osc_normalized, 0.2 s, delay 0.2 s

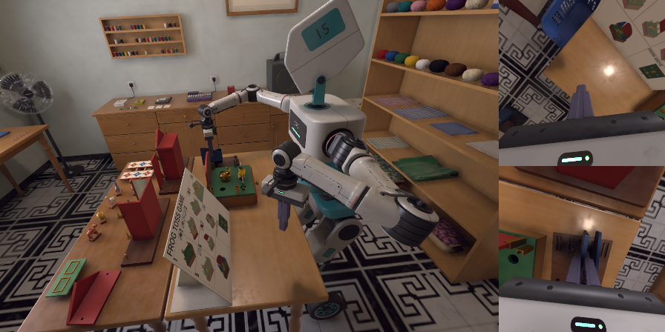R 522 -365 99, 0 0 -100, 6 -100 0, 7. L 290 341 194, 0 0 -100, 76 -64 0, 0. Base. Camera 450 860 759, -10 -84 -53, -99 15 -5

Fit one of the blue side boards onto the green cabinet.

[0.001, 0.020, 0.235, 0.000, 0.000, 0.000, 0.99, 0.000, 0.000, 0.000, 0.000, 0.000, 0.000, 1.00, 0.000, 0.000, 0.000]
